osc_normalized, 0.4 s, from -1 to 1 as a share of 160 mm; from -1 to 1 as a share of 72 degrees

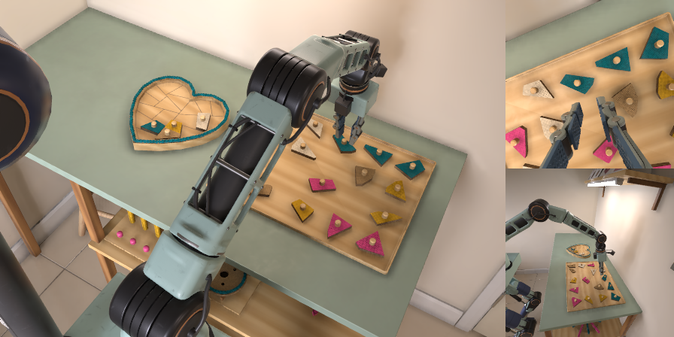R 703 -40 101, 19 -2 -98, -11 -99 0, 27. Base. Camera -196 -251 974, 58 30 -75, 50 -87 4

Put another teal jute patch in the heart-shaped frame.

[0.231, -0.641, 0.000, -0.008, -0.041, -0.107, 0.62, 0.000, 0.000, 0.000]
